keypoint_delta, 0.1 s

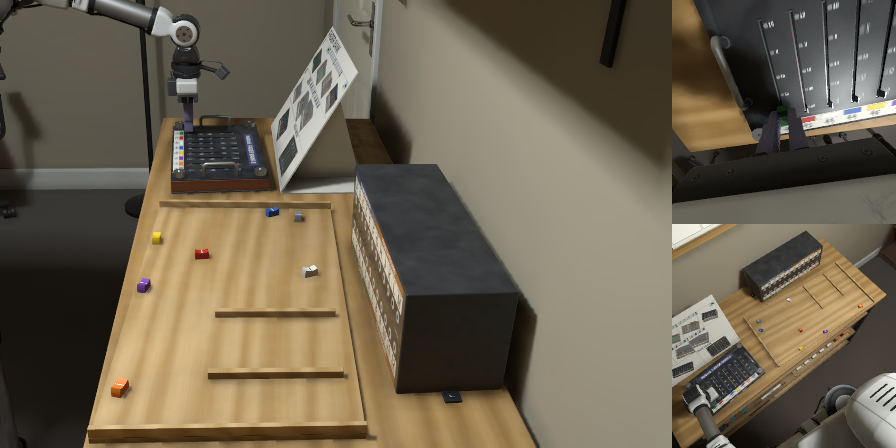R -322 608 1712, 0 100 0, 18 0 -98, 12. Base. Camera 1462, 2 45 89, 100 -5 0

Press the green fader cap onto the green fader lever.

R499496499498500515504500486 B500500500
